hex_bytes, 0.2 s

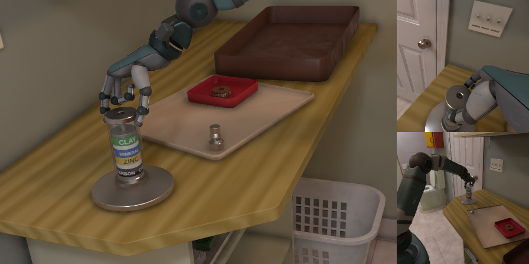R -177 414 987, -22 88 -42, -89 0 45, 34, tips 15 13 124, 15 79 126, 6 45 63. Base. Camera 565, -4 42 91, 100 10 0

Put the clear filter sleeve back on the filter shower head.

7F280082E800800800CD3800800800800800800800800800800800800
